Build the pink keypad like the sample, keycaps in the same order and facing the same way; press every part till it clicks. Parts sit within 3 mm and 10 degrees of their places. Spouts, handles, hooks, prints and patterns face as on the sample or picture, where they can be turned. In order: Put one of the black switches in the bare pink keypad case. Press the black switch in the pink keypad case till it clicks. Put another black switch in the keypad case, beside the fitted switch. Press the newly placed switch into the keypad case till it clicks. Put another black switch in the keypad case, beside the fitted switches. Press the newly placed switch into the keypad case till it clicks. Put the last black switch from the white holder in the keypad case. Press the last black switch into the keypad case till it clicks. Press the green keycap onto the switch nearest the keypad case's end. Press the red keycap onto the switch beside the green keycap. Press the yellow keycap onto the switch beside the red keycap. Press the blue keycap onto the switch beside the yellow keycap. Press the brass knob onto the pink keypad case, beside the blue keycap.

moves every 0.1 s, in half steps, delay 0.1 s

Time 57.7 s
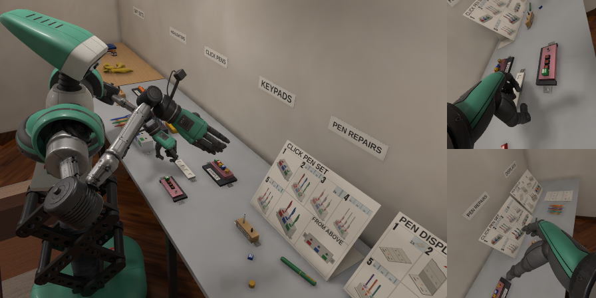C533 R501627471550559563566520428096t515488623i521606624m504606625r487607622l472604602e421630390 L452714556505600501410504543017t517476607i517431608m506457574r490460566l478461559e366668627

L492506553504562500500
L492508553504562500500
L494508552505562502500
L493510550504562503500
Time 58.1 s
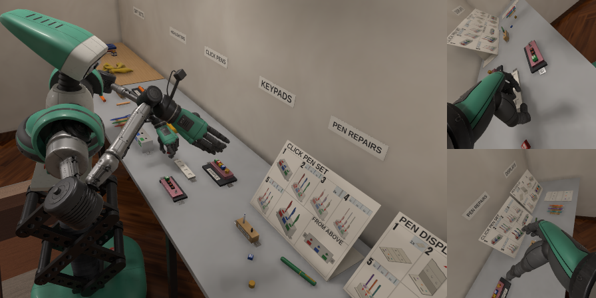C533 R501627471550559563566520428096t515488623i521606624m504606625r487607622l472604602e421630390 L451714567506600502437502578017t517476607i517431608m506457574r490460566l479461559e363657632

L492508548503564505500
L492512548503564505500
L493512550503564505500
L492516548501562506500
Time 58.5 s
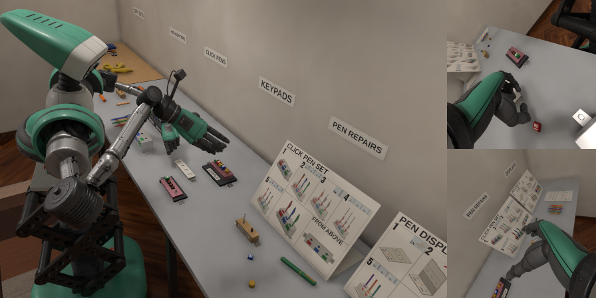C533 R501627471550560563566520428096t515488623i521606624m504606625r487607622l472604602e421631390 L450716577505600502476499597017t517476607i517431608m506457574r490460566l479461559e366657632

L494518547501562506500
L493524541501560506500
L493528537500556504500
L494528525499544503500
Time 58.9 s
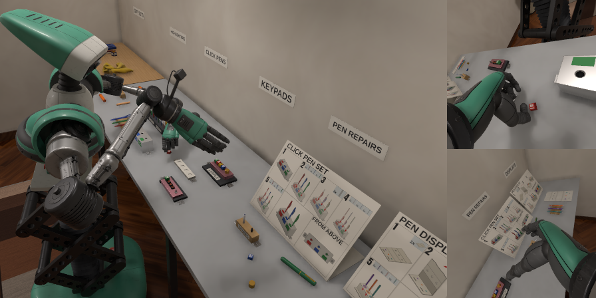C533 R501627471550560563566520428096t515488623i521606624m504606625r487607622l472604602e421631390 L449719587502600501520499598017t517476607i517431608m506457574r490460566l479461559e374660629

L495522513501530502500
L495514504503516501500
hold
hold
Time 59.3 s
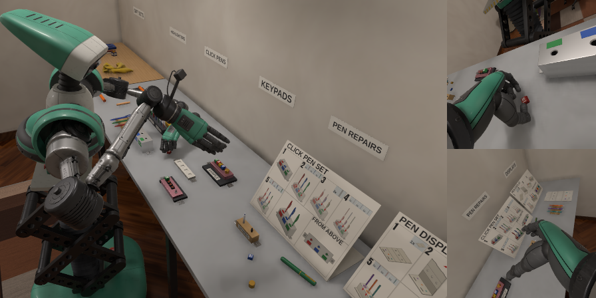C533 R501627471550560563566520428096t515488623i521606624m504606625r487607622l472604602e421631390 L448724591500600500542499591017t517476607i517431608m506457574r490460566l479461559e379663627

L498500496500500500500
hold
L497502499t500497500i500503500
L500510500t500494500i500505500
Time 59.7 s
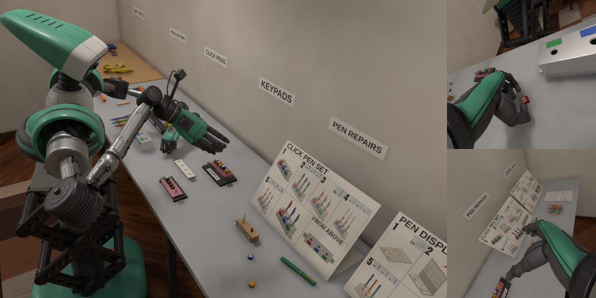C533 R501627471550560563566520428096t515488623i521606624m504606625r487607622l472604602e421631390 L448724590500600501543499590017t517476607i517431608m506457574r490460566l479461559e380663627

L502520499498500501500i500505500
L501522497i501505500
L499518498i501505500
L499512498i501505500
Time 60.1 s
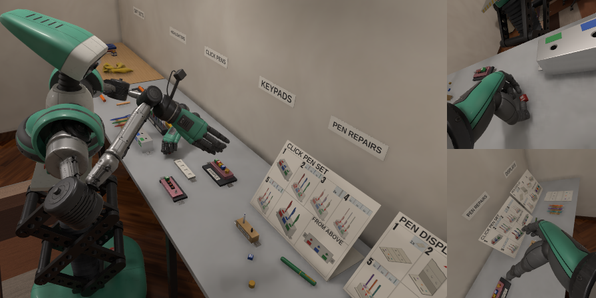C533 R501627471550560563566520428096t515488623i521606624m504606625r487607622l472604602e421631390 L449727590500600500543500590009t517470607i518436608m506457574r490460566l479461559e381664626

L497506499t500498500i500505500
Lt500497500i500505500
Lt500498499i500501499
Lt501498498i501503498r500500499
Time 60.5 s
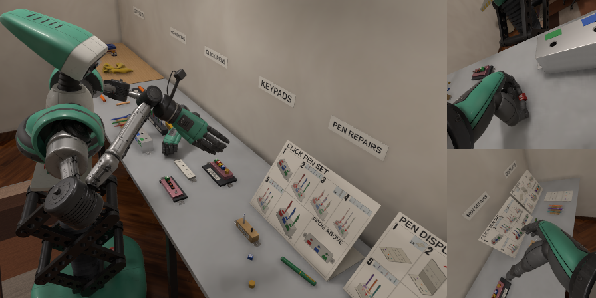C533 R501627471550560563566520428096t515488623i521606624m504606625r487607622l472604602e421630390 L449728590500600500543500590006t517469607i518441609m506457574r490460566l479461559e381665625

Lt501496497i501505497m500500497r500500497l500500498
L497500499t501495497i501507496
L497488499500498500500m500500497r500500497l500500497
L497476499500496500500t500495497m500500497r500500497
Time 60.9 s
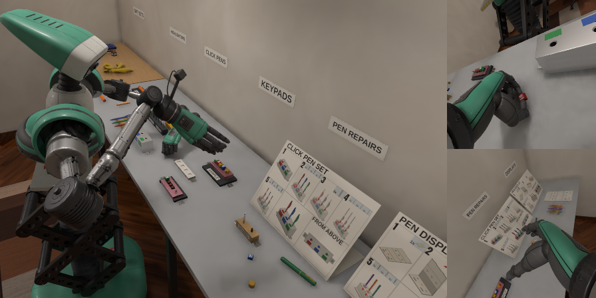C533 R501627471550560563566520428096t515488623i521606624m504606625r487607622l472604602e421631390 L449728590500600500543500590005t518469607i518440608m506456572r491460564l479460558e381665625

L497470495500484500500m500500497l501500498e506490504
L498470487500470500500m500500497r500500497l501499498
L500468478500454500500
L503468465500446500500m500500497r499500497l500500498
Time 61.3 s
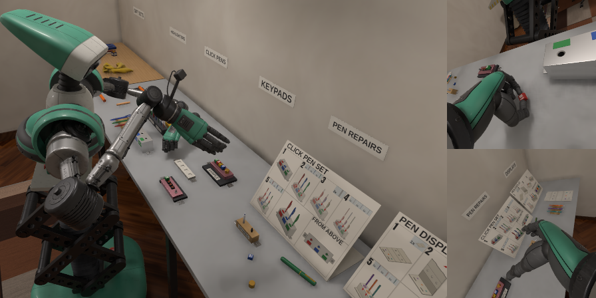C533 R501627471550560563566520428096t515488623i521606624m504606625r487607622l472604602e421631390 L449722589499600500532500595005t518469607i518440608m506456568r491460561l479460555e379662628

L502472454499442498500
L504478449499440498500m500500497r500499498l500500498
L503482447500438500500
L505484446500438500500
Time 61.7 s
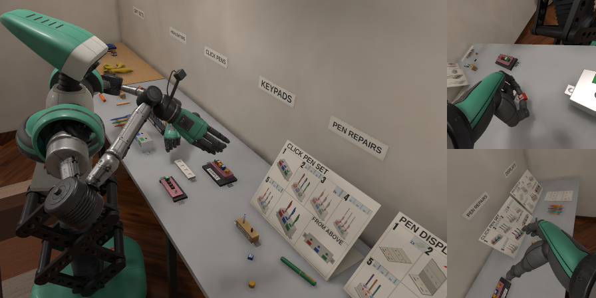C533 R501627471550559563566520428096t515488623i521606624m504606625r487607622l472604602e421631390 L451716581500600500493500600005t518469607i518440608m507456565r490460558l479460553e371659630

L505488446499440498500t499495497m500499498r499499499l500499499
L504490445499440498500
L504492445500440500500e512506497
L504492445500438500500m500499500r500499499l500499499
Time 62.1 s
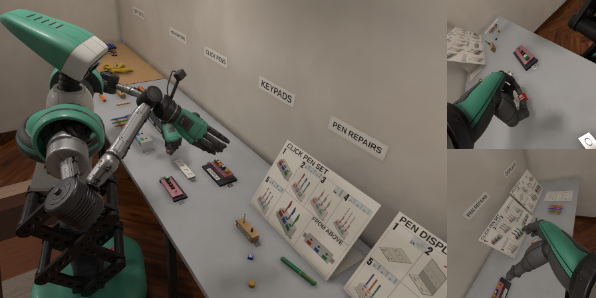C533 R501627471550560563566520428096t515488623i521606624m504606625r487607622l472604602e421631390 L452714570500600500452500587005t518469607i518440608m507456563r490459557l479459552e367658631

L506494444502438499500
L505496442502438499500
L506498444500440500500
L506498444499438498500
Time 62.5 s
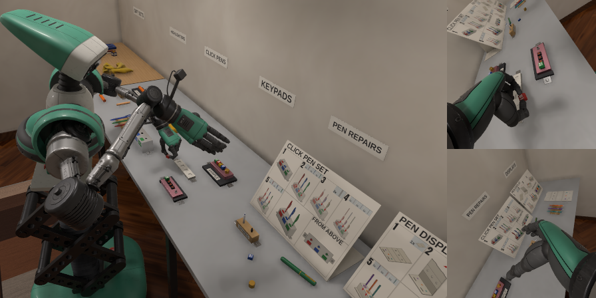C533 R501627471550560563566520428096t515488623i521606624m504606625r487607622l472604602e421631390 L454712558500600500419500559006t517469607i518440608m507455563r490458556l478458551e370662630

L506498444501438497500
L506500444502438499500
L506504444502438499500
L506506444502438499500
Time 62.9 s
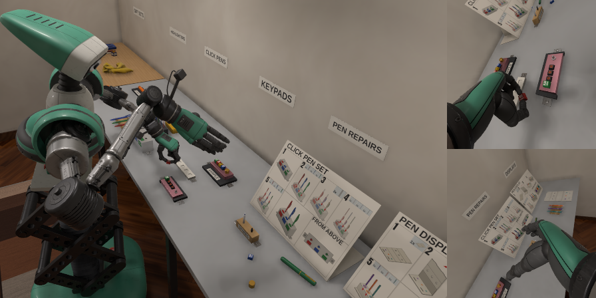C533 R501627471550560563566520428096t515488623i521606624m504606625r487607622l472604602e421631390 L456712547500600499402500520006t517469607i518440608m507455563r490458556l478458551e379675620

L507508445502440499500
L505512446502440499500
L504518449502444499500e550534407
L502520454500448500500e541524415
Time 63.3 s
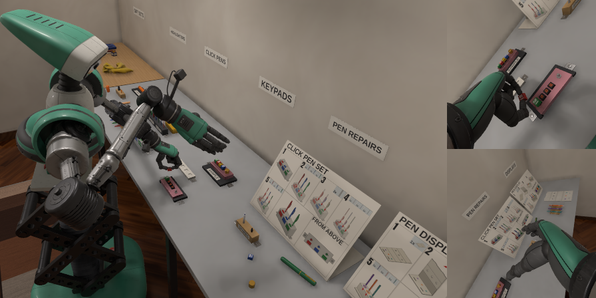C533 R501627471550560563566520428096t515488623i521606624m504606625r487607622l472604602e421631390 L457713535501600500403501476006t517469607i518440608m507455563r490458556l478458551e390687602

L503520470500458500500
L500520482501470502500
L499514494
L496508497502496499500
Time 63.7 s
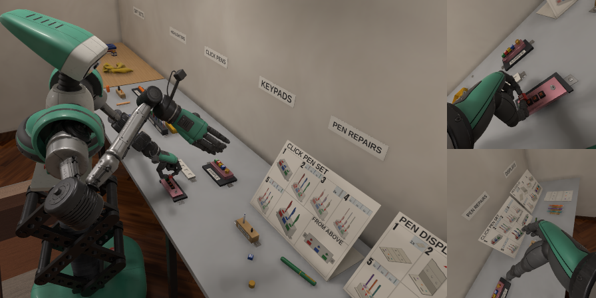C533 R501627471550560563566520428096t515488623i521606624m504606625r487607622l472604602e421631390 L458717529500600500415500448006t517469607i518440608m507455563r490458556l478458551e395692588

hold
L498500501500500500500
L498500501
hold
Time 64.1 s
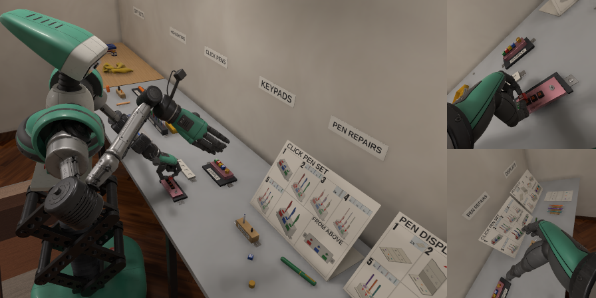C533 R501627471550560563566520428096t515488623i521606624m504606625r487607622l472604602e421631390 L458718528500600500416500446006t517469607i518440608m507455563r490458556l478458551e395692587

L497504499
L493510499496500502500
L488516499493500504500
L491518500
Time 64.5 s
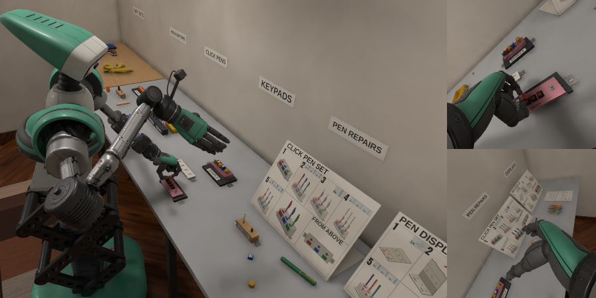C533 R501627471550560563566520428096t515488623i521606624m504606625r487607622l472604602e421631390 L458718528500600499416499446006t517469607i518440608m507455563r490458556l478458551e395692587

L496516500
L497512499
L497508499
hold
